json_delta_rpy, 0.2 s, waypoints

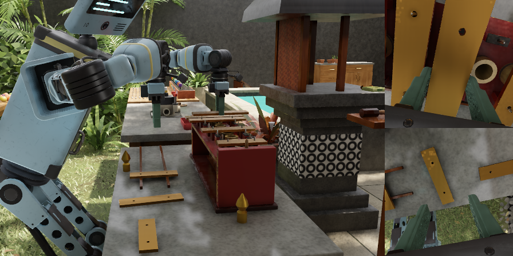R 345 -306 280, 0 0 -100, 0 -100 0, 54. L 613 15 248, 0 0 -100, 0 -100 0, 48. Base. Camera 296 -1432 506, 14 97 -22, 99 -14 -1

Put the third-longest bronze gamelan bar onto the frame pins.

{"right": {"position": {"x": -1.0, "y": 0.5, "z": -1.0}, "rotation": {"roll": -0.2, "pitch": -0.1, "yaw": 0.1}}, "left": {"position": {"x": 0.1, "y": -0.2, "z": 2.6}, "rotation": {"roll": -0.5, "pitch": 0.4, "yaw": -0.1}, "grip": 0.34}}
